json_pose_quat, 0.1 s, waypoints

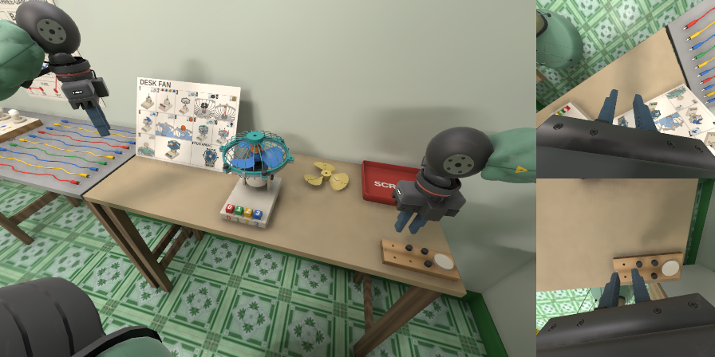R 548 -158 90, 0 1 -100, 22 -98 -1, 21. L 459 603 247, 0 0 -100, 65 76 0, 28. Camera 137 33 510, 71 27 -65, 36 -93 0
{"right": {"position": [0.548, -0.158, 0.090], "rotation": [0.003, -0.994, -0.108, 0.001], "gripper": 0.021}, "left": {"position": [0.459, 0.603, 0.247], "rotation": [0.002, 0.347, 0.938, -0.001], "gripper": 0.028}}

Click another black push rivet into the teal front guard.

{"right": {"position": [0.548, -0.186, 0.068], "rotation": [-0.002, -0.992, -0.124, -0.001]}, "left": {"rotation": [0.001, 0.347, 0.938, 0.000]}}
